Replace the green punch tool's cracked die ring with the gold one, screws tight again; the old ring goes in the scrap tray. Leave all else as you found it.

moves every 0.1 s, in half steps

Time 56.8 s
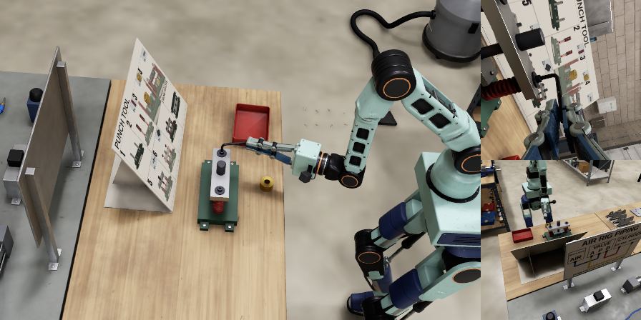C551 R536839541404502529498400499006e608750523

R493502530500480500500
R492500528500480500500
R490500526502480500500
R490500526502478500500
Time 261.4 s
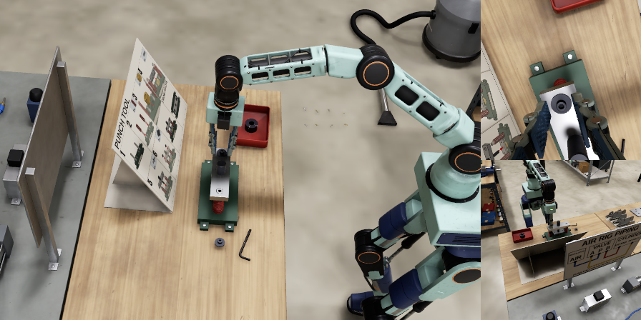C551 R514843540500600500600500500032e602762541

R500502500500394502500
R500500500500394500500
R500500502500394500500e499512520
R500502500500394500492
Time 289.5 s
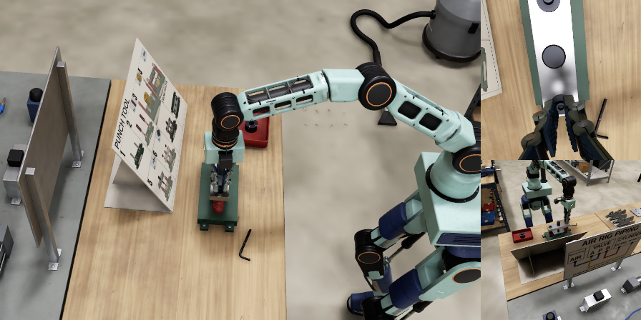C551 R513842508500600500600500503011e599762524

R498500498502608500500
R498500500500606500500
R498500500500606502500
R498500500500606502500
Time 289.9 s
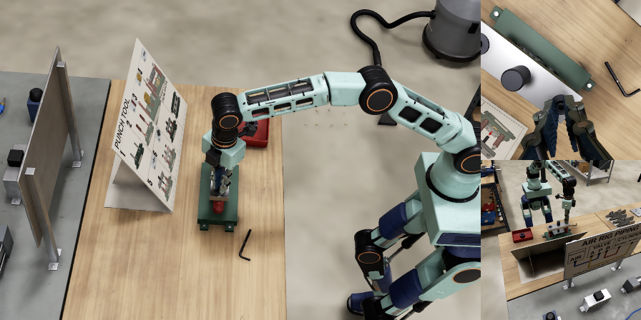C551 R514842508500600500571500430011e600761520

R498500498500608500500
R498500498500608500500
R498500498502608500500e504500489
R498500500502608502500
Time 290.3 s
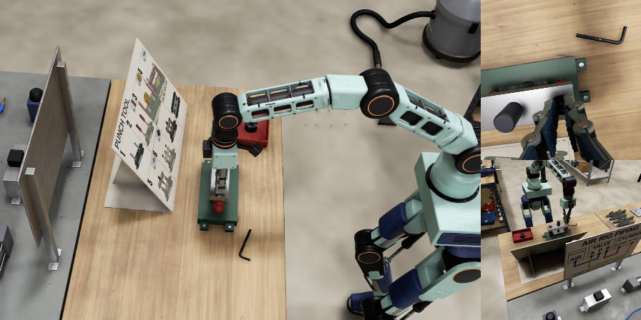C551 R514842508500600500508500400011e600761517

R498500500500606502500
R498500500500606502500
R498500500500608500500
R498500500500606500500
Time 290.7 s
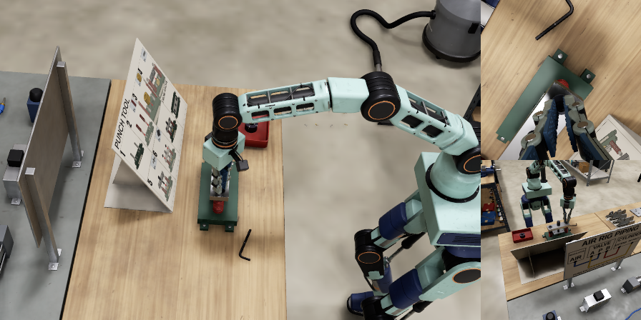C551 R514842508500600501427501432011e600761514

R498500500500606500500
R498500500502608502500
R498500500502608502500
R498500500500608500500
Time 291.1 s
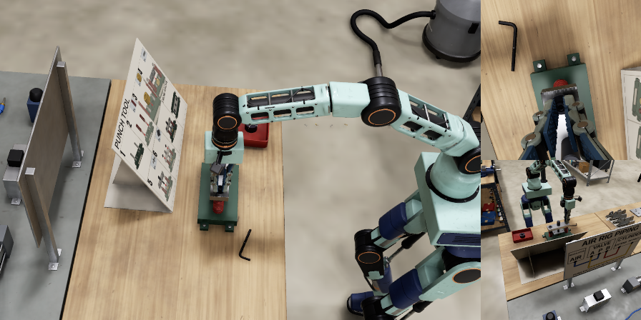C551 R514842508500600501400500506011e601761510

R498498500500598500500
R498498498500562502500
R498498498500522502500
hold
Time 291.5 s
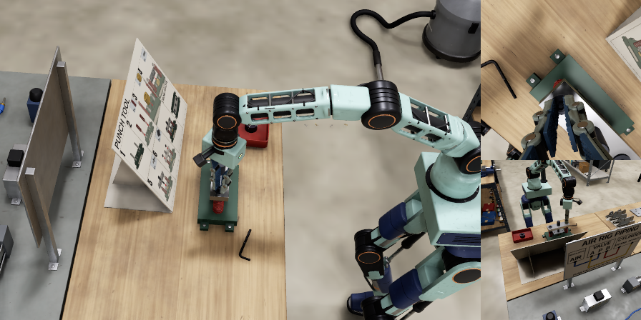C551 R514842508500600500414500551011e601761508

hold
R498498500500498500510
R498498500500498500509
R500500500
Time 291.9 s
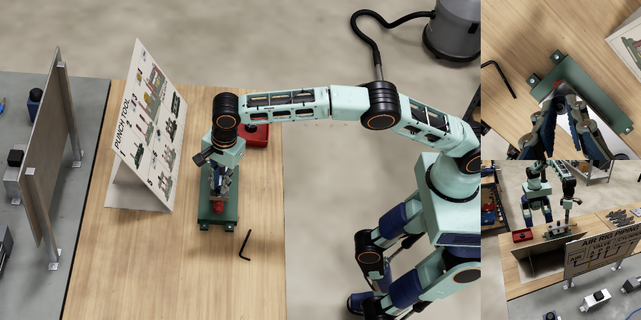C551 R513842508500600500414500551020e601761508

R502502500500500500500
R500500500500492500512
R500500500500456500500
R500500500500416500500
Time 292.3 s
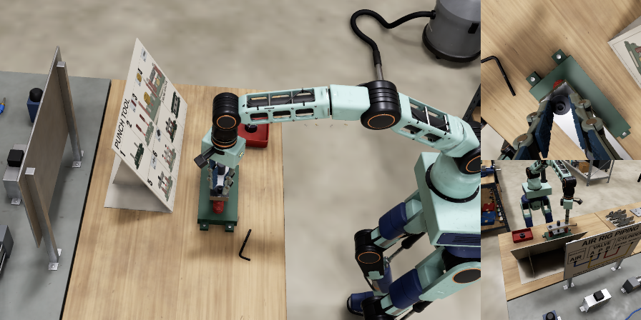C551 R513842507500600500408500539030e601761508

R500498500500396500500
R500496500500392500500
R500498500500392500500
R500500500500394500500
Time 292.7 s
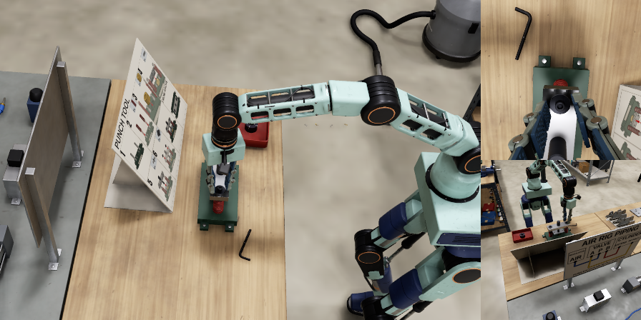C551 R513842508500600501408501462032e601761512

R500500500500394500500
R500500500500392500500
R500500500500394500500
R500500502500394500500
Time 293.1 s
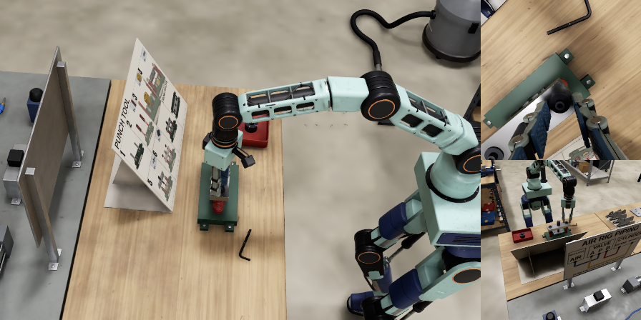C551 R513842507500600501464501407032e600760515

R502500500500394498500
R502500500500394498500
R500502500500394500500
R500500502500392500500
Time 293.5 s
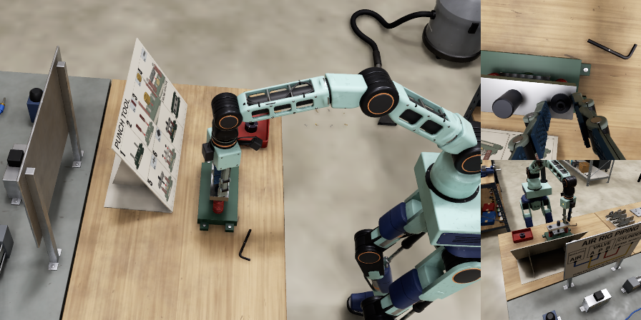C551 R513842508500600501542501409032e600761518

R500500500500392500500
R498500500500392500500
R500500500500394500500
R500500500500394500500
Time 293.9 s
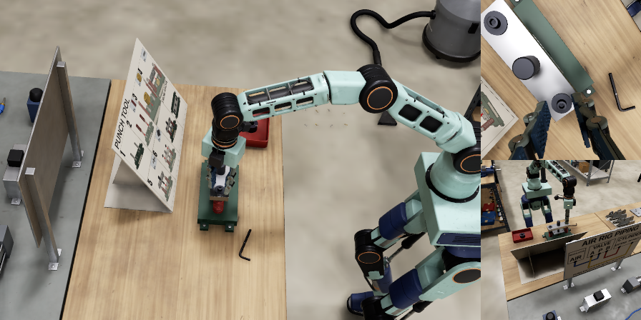C551 R513842508500600501595501468032e600761522

R500502500500394498500
R500502500500392498500
R500500500500392500500
R500498500500394500500
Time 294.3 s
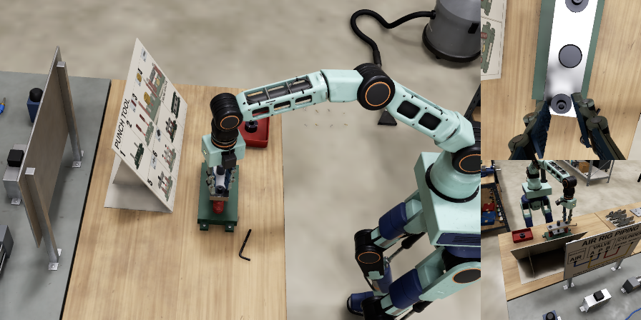C551 R513842508500600501589499546032e599763525

R500500500500394500500
R500504500498394500492
R500502500500392500500
R500502500500402500500
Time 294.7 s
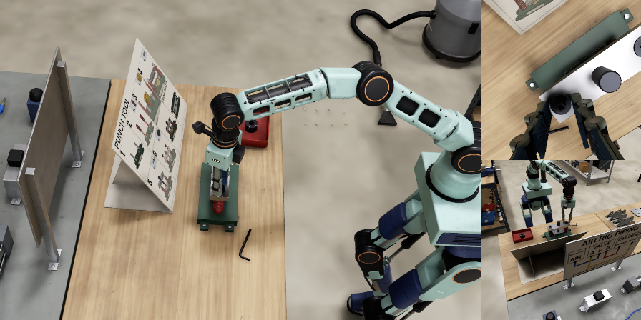C551 R513842508500600501529499596026e598764528

R500502500500438498500
hold
R500500498500496500500
R500500498500500502476
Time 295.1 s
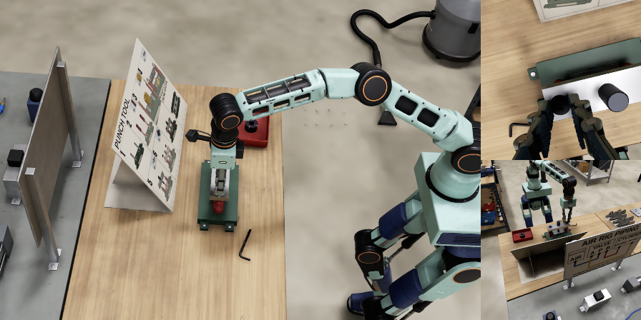C551 R513842508500600501501499600024e598765529

hold
hold
hold
hold
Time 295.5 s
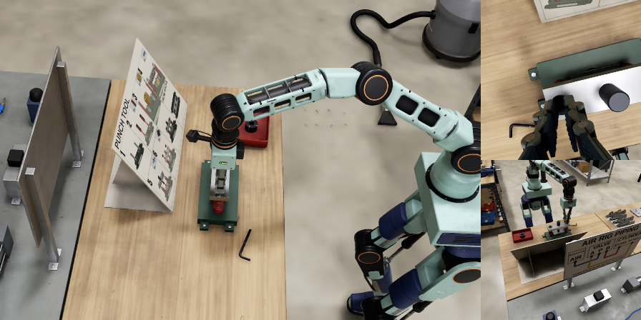C551 R513842507500600501501499600011e598764529

hold
R500500500500544500500e498502500
R500500500500590500500
R500500500500606500500
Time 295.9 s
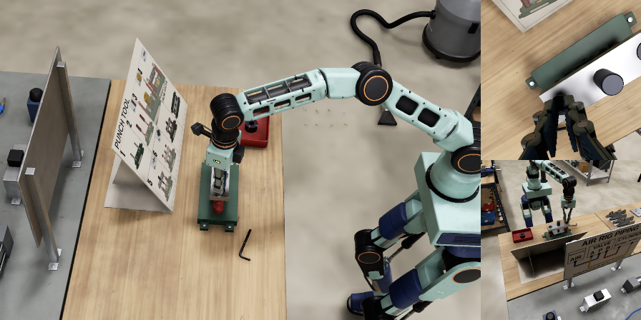C551 R513842508500600501543499590011e598764529

R500500500500606500500
R500500500500606500500
R500500500500606500500
R500500500500606500500
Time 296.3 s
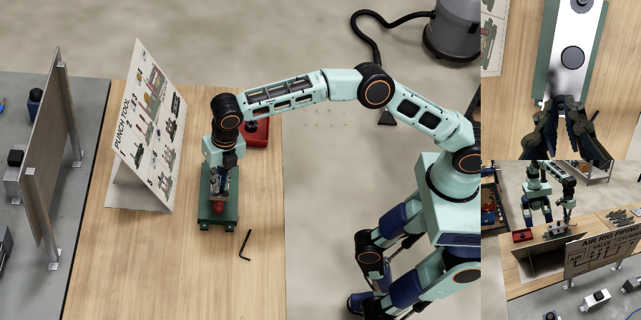C551 R513842508500600500595500532011e599763526

R500500498502606500500
R500500498502606500500
R500500498500608500500
R498500500500608502500
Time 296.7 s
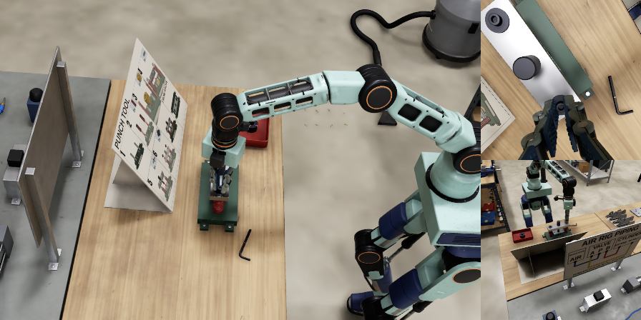C551 R514843508500600500588500453011e599762522

R498500498500606502500
R498500498500606500500
R498500498500606500500
R498500498500608500500
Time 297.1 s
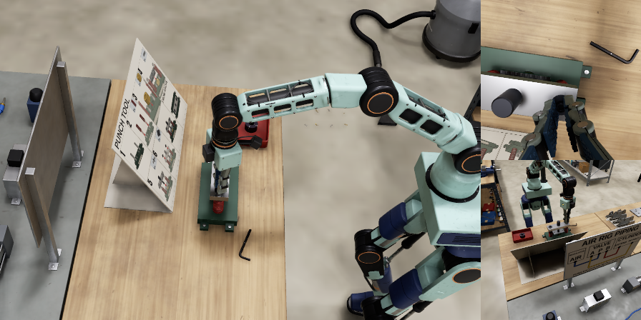C551 R514843508501600500528500404011e600761518

R498500500500606502500
R498500500502606502500
R498500500502608500500
R498500500500606500500
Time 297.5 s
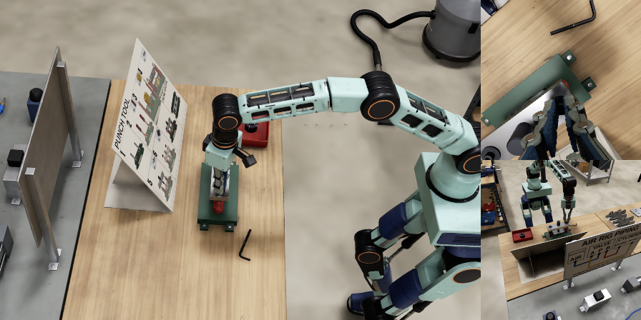C551 R514843508501600501450501413011e600761515

R498500500500606502500
R498500500500608502500
R498500500500608500500
R498500500500608500500
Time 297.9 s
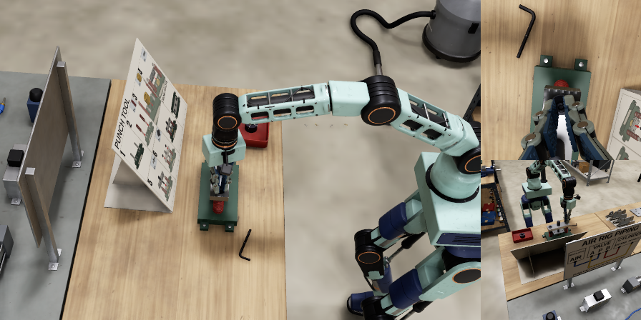C551 R514843508500600500403500476011e601761511

R498500500502606500500
R498500500502606500500
R500500500500600500500
R500500500500562502500
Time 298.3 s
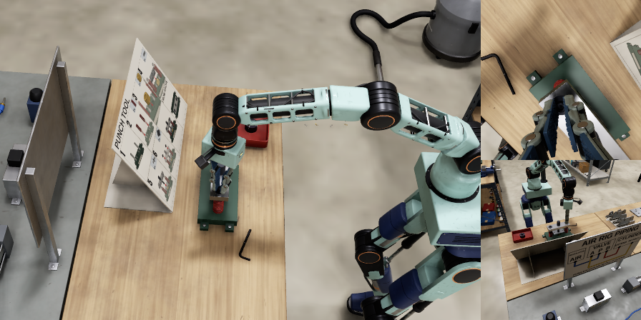C551 R514843508501600500410500543011e601761508

hold
hold
hold
R500500500500500500510
R500500500500500500509
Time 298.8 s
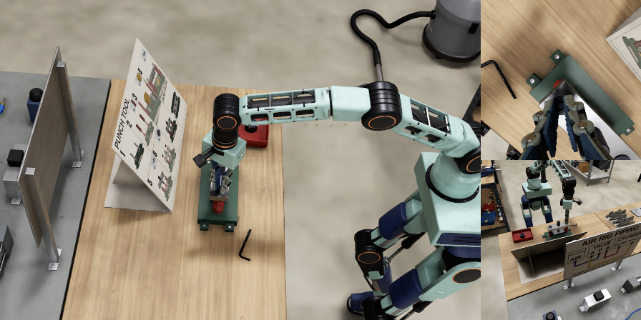C551 R514843508500600501414500551011e601761507

hold
hold
R500498500500476500512
R500498500500434500500
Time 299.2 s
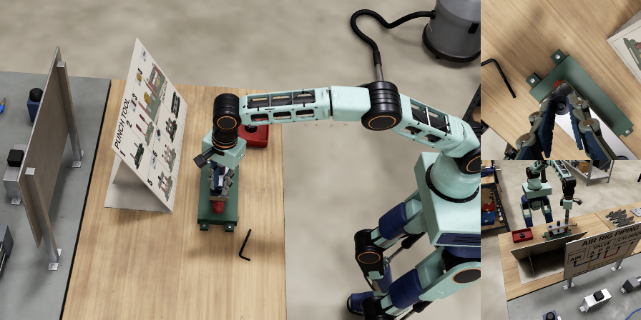C551 R514843508500600501411500545020e601761507

R500498502500404500500
R500498502500394500500
R500498500500394500500
R500498500500394500500
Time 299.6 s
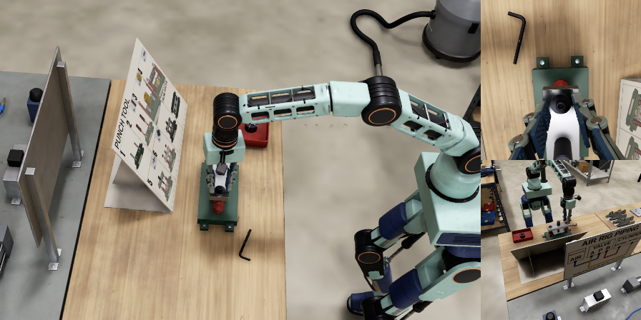C551 R514842508500600501402500481032e601760511

R500500500500394500500
R500500500500394500500
R500500500500392500500
R500500500500394500500
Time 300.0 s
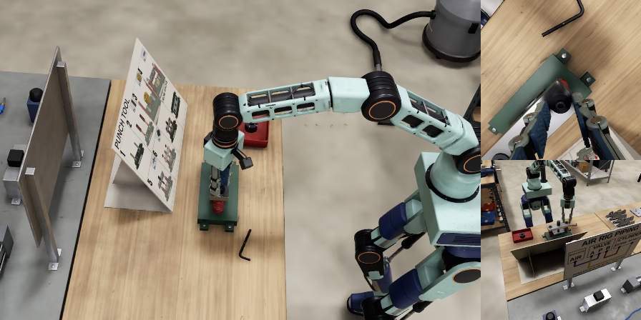C551 R513842508500600501455501411032e601760514

R500502500500394500500
R500502500500394498500
R500500500500394498500
R500500500500392500500
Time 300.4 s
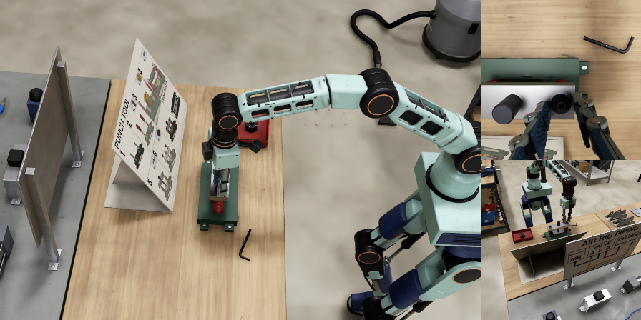C551 R513842508501600501533500406032e600761518

R500500500500394500500
R500500500500394500500e498504523
R498500500500392500500
R500500500500392500500
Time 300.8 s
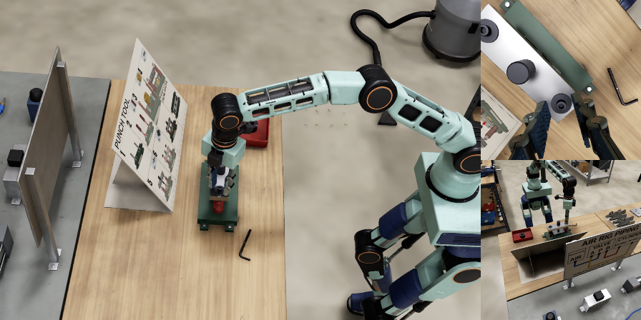C551 R513842508500600501591500458032e599762522

R500500500500392500500
R500502500500394500500
R500500500500394500500
R502500500500392498500
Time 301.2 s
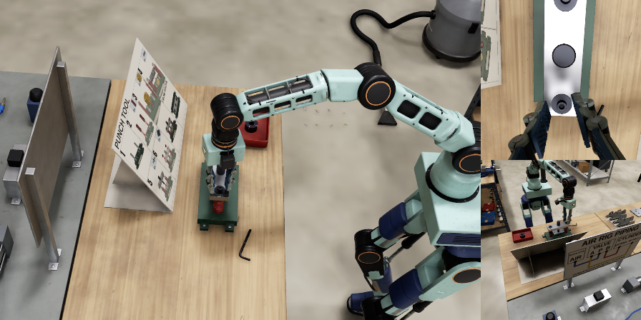C551 R513842508500600501596500527032e599762525

R502500500500392498500
R498502500500394500500
R500502500498392500492
R500502500498394500500
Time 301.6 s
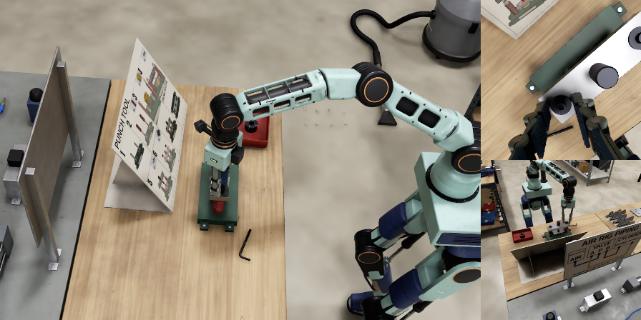C551 R513842507500600501538499593031e598764528

R500502500500418500500
R500500498500460500500
R500500498500490500500
R500500502
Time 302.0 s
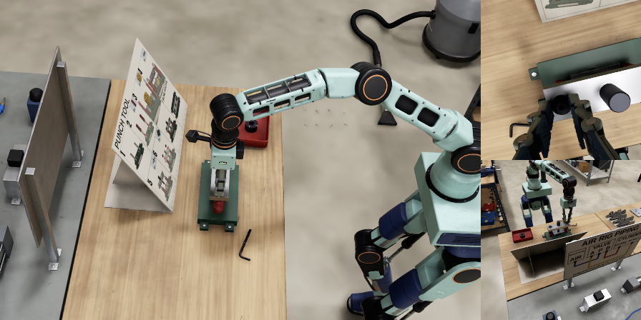C551 R513842507500600501501499600024e598765530

R500500502500500500476
R500500500
hold
hold
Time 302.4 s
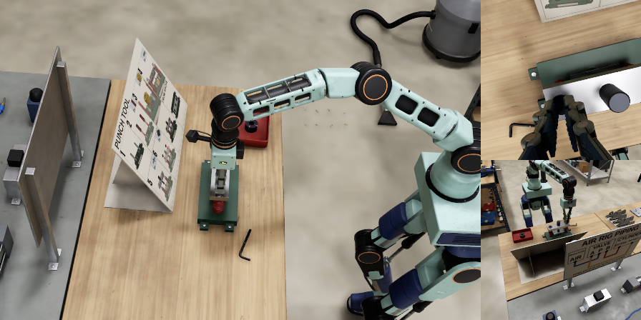C551 R513842507500600501501499600011e598765530

hold
hold
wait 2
R500500500500546500500
R500500500500590500500
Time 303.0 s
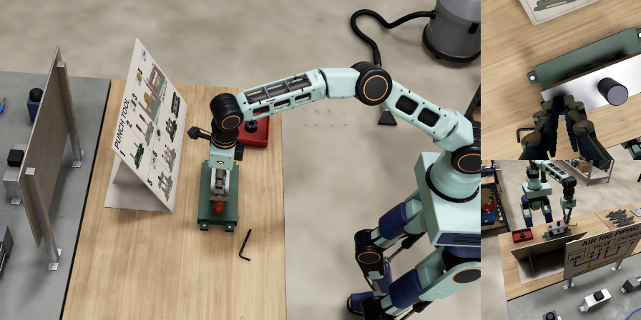C551 R513843508500600500524500597011e598765529

R500500500500606500500
R500500500502606500500
R500500500502606500500
R500500500502608500500
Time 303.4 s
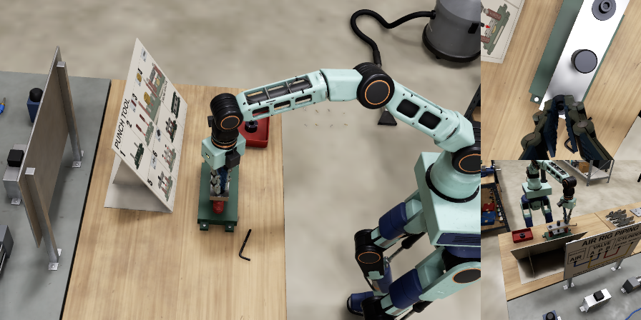C551 R513843508500600501586499551011e599763526

R500500500500608500500
R500500498500606500500
R500500498502606500500
R500500498502606500500
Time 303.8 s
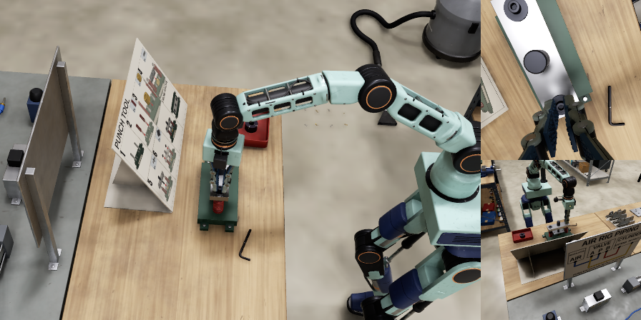C551 R514843508501600501598500482011e599762522

R500500498500606502500
R498500498500608502500
R498500498500608500500e500500490
R498500498500606500500
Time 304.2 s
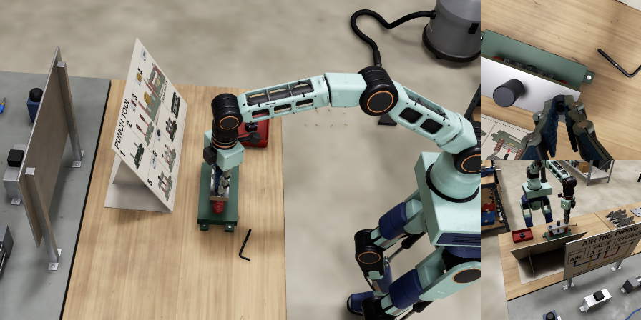C551 R514843508501600501547500412011e600761519

R498500500500608502500
R498500500500608502500
R498500500500606500500
R498500500500606500500
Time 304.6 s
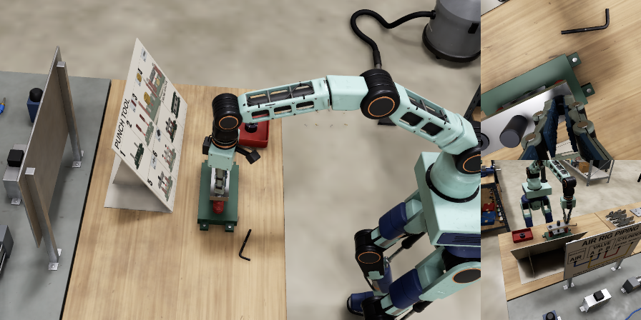C551 R514843508501600500469500405011e600760516

R498500500500608500500
R498500500500606500500
R498500500502606500500
R498500500502608502500
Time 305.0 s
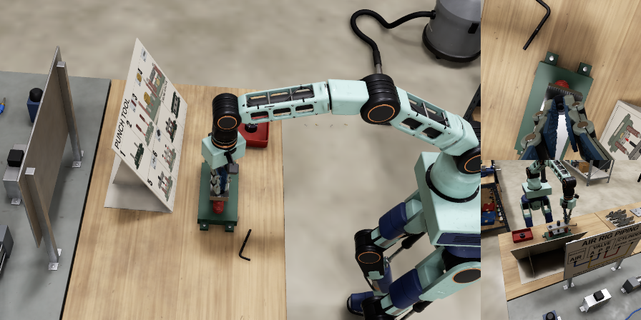C551 R514843508501600500415501448011e600761512

R498500500502608502500
R498500500500606500500
R498500500500606500500
R500500500500600502500
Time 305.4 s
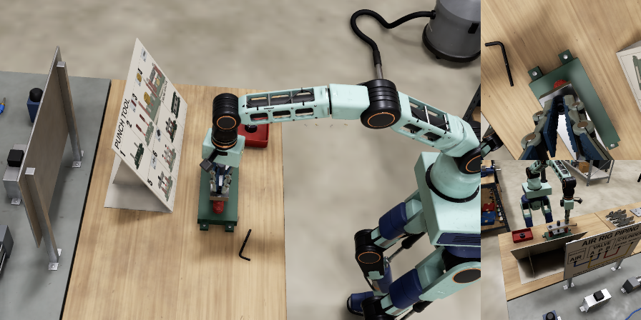C551 R514843508500600500406500535011e601761509

R500500500502562502500
hold
hold
R500500500500500500500
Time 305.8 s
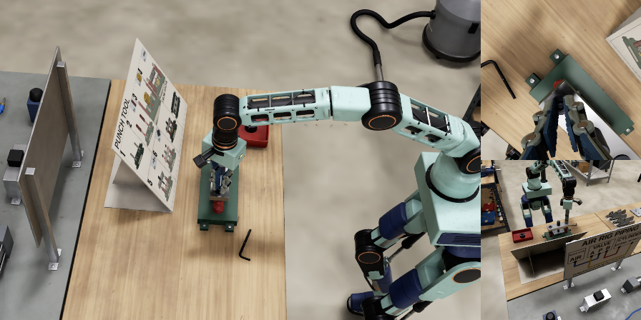C551 R514843508500600501414499551011e601761507

R500500500500500500510
R500500500500500500509
hold
hold
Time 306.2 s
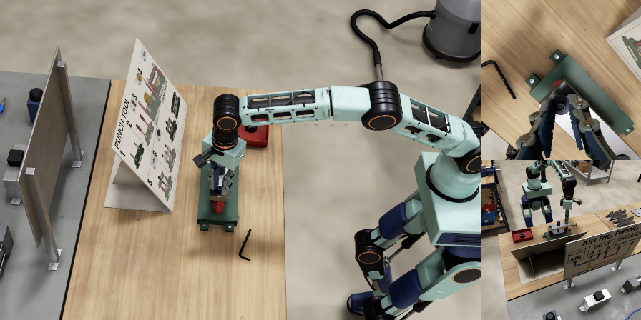C551 R514843508500600501414499551020e601761507

R500500500500492500512
R500500500500456500500
R500498500500416498500
R500498502500396498500
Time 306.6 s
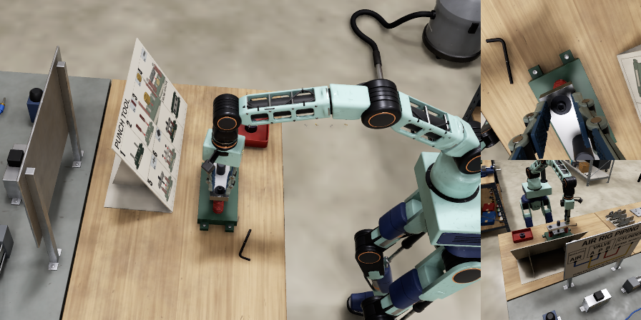C551 R514843507500600501402500521032e601761508

R500498502500392500500
R500498500498394500500
R500498500500392500500
R500502500500394500500
